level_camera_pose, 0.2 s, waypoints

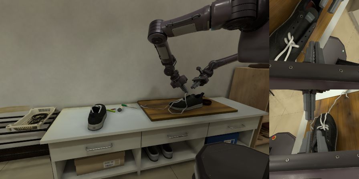R 464 224 971, -73 48 -49, -42 25 87, 12. L 389 244 914, 67 74 0, 60 -54 -58, 2. Base. Camera 808, 1 25 97, 100 -2 0
R616556493427548451458525587012 L597561478567574500560446442002 B500500500

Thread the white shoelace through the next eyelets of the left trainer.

R611554492431517430446553566018 L597558480579561504535461415003
